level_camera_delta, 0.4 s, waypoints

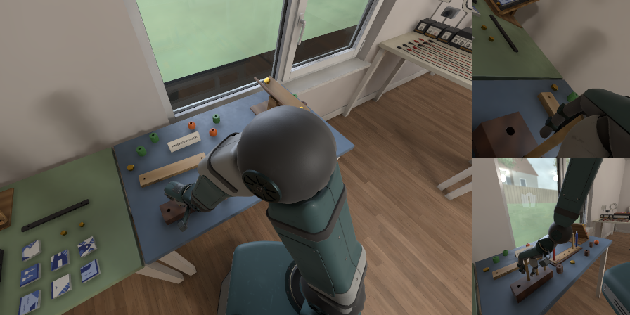R -211 665 290, -14 99 10, -80 -17 58, 25, tips 15 27 124, 24 67 126, 6 67 125. Base. Camera 1530, 0 81 59, 100 0 0

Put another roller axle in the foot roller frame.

R500500499500500500490t500505500i500495500m500495500 B500500500
